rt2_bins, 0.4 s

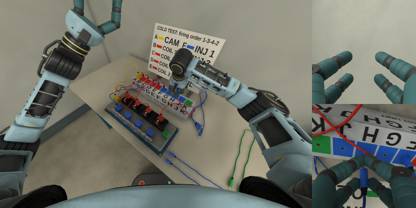R 543 -135 988, 31 -14 -94, 46 89 2, 0, tips 19 -4 132, 19 6 132, -19 12 131, -19 -12 131. L 506 104 1362, 44 -67 60, 16 -60 -78, 30, tips 19 23 131, 19 -24 131, -19 -24 131, -19 23 131. Base. Head -2 52. Camera 129 -2 1399, 61 -2 -79, -4 -100 0

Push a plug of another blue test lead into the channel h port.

0 128 127 106 127 121 124 255 128 128 128 128 128 128 128 128 128 128 128 128 128 128 128 128 128 128 185 128 128 128 128 128 128 128 128 128 128 128 128 128 128 128 128 128
